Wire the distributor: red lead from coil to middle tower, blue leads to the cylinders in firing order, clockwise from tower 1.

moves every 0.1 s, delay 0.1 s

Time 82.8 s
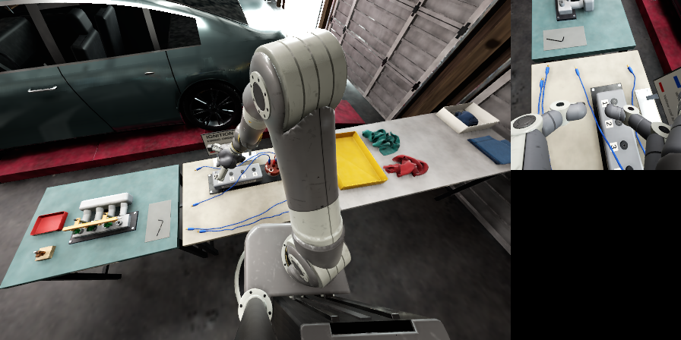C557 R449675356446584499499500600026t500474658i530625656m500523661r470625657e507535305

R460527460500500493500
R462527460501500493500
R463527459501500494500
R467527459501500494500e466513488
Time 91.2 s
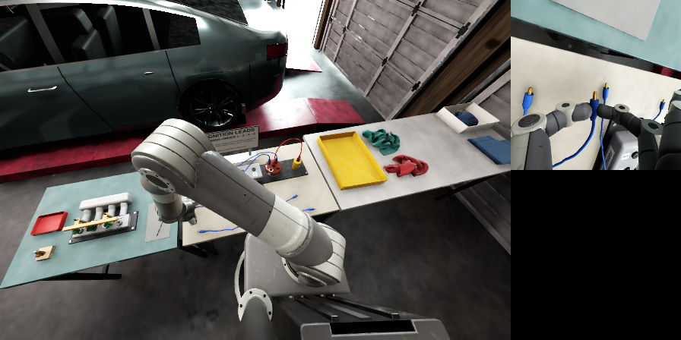C557 R417712329493593536454465582005t500482657i530622660m500510660r470626655e466560295

R510487528513484484500
R515488527513483484500
R519489526513483484500e495501490
R522491525513482485500
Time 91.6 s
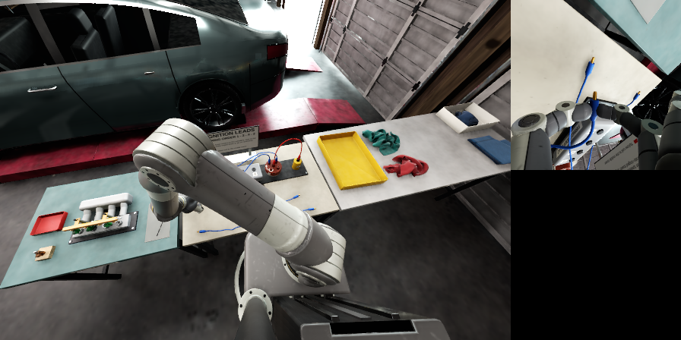C557 R423706341503585553428465560005t500482657i530622660m500510660r470626655e465560294

R523492525513482486500
R522492524513483487500
R521492522512483488500
R519493520511484489500
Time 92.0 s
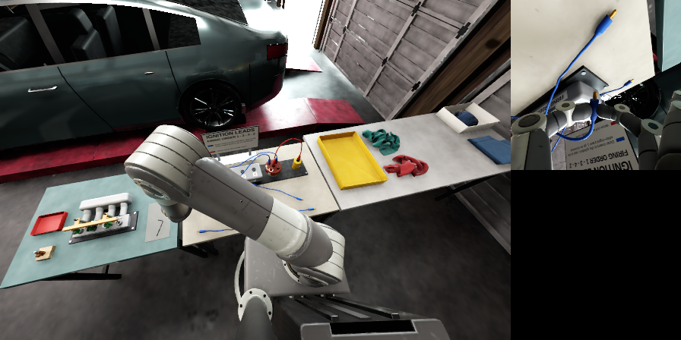C557 R432702353503573569409474531005t500482657i530622660m500510660r470626655e463560291

R517494520511485491500
R514496518511485493500
R512497517511486494500
R510496517512486495500
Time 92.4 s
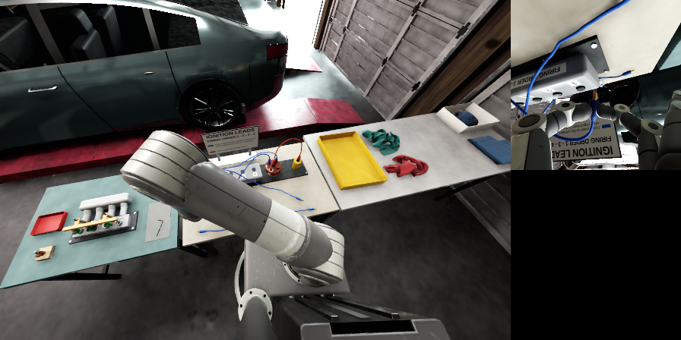C557 R439700362494561579402483505005t500482657i530622660m500510660r470626655e461563290

R509496518513485496500
R509497518513485497500
R509496518513485497500
R508496517513486497500
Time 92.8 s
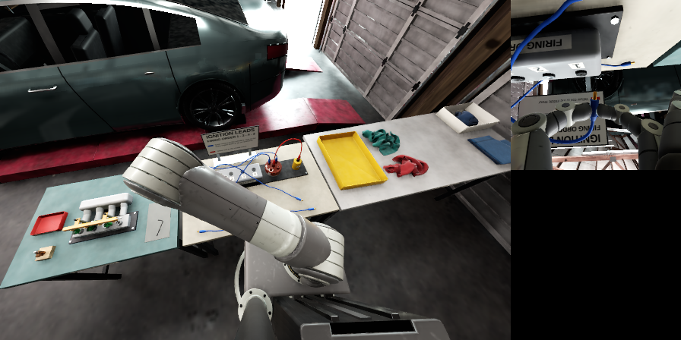C557 R442698370478546586402490480005t500482657i530622660m500510660r470626655e457570293

R508497515513487498500
R507498514512488499500
R506498513511490499500
R504498508507494499500
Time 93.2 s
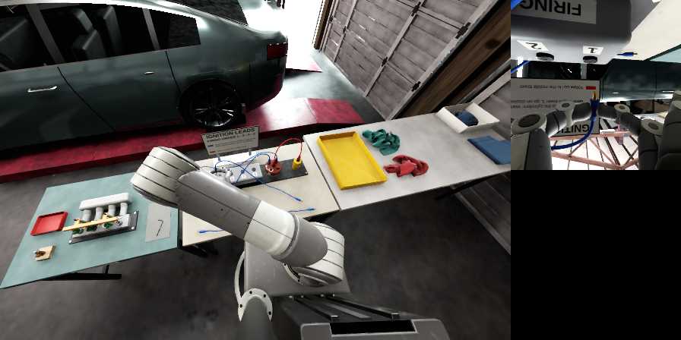C557 R445696376463531587408498461005t500482657i530622660m500510660r470626655e453581297

hold
hold
hold
hold
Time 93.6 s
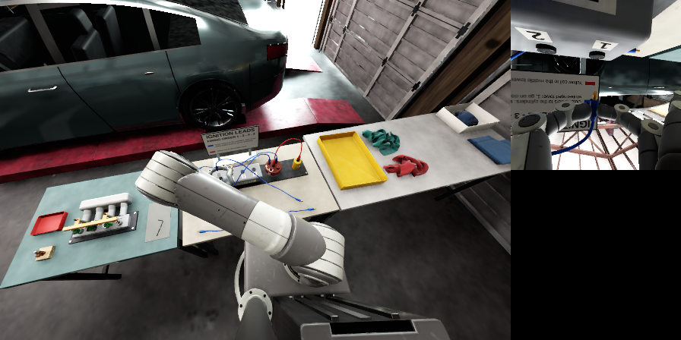C557 R445696378460528587409501458005t500482657i530622660m500510660r470626655e453582297

R500507499501500500500
R501515499
R500520499501500500500
R500522500502500500500
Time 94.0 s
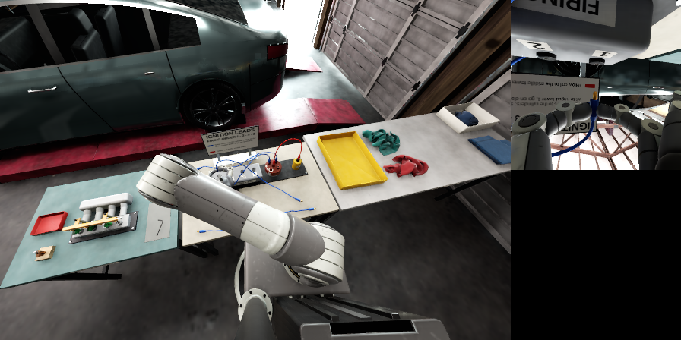C557 R446700377460527587409501458005t500482657i530622660m500510660r470626655e450589298

R501520499
R500515499
R500509500
R500506500
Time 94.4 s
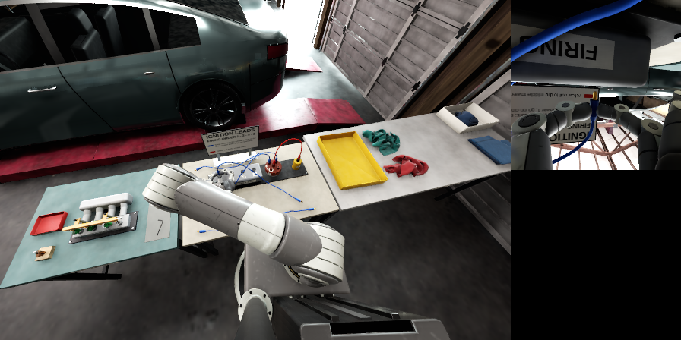C557 R445708377460525588409502458005t500482657i530622660m500510660r470626655e448597298

R501505500
R500503500
R500502500
hold
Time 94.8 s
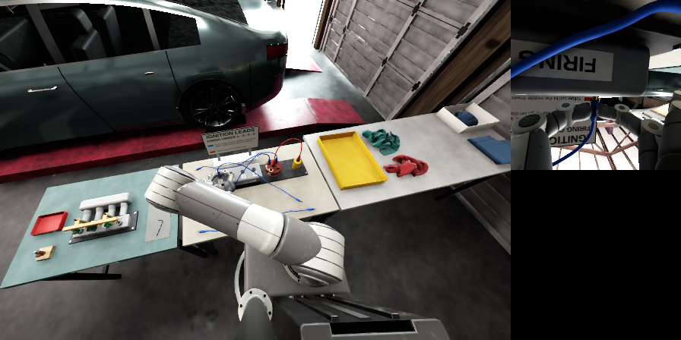C557 R445709377460525588409502458005t500482657i530622660m500510660r470626655e448598298

hold
R500504500
R500506500
R500508500
R500508500
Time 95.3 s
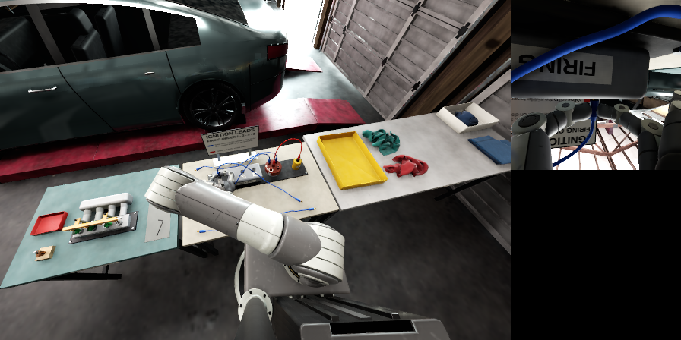C557 R445710377460525588409502458005t500482657i530622660m500510660r470626655e447599299

R500510500
R500512500e500510505
R500512500
R501509499
